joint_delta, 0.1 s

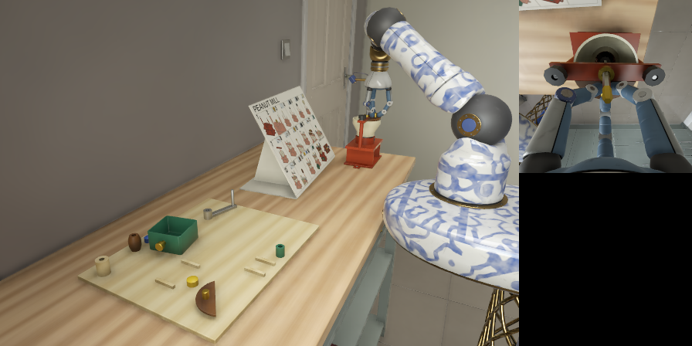R joints 23 53 -61 72 46 78 38, 384 -456 184, 1 -1 -100, -48 -88 0, 9, tips 0 -11 145, 10 5 146, -13 7 144. Torso joints 582. Base. Camera 76 927 475, 46 -81 -35, -87 -49 -2

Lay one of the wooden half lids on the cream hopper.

R499500501505501496497491t500504498i497497498m506496497 B500500500
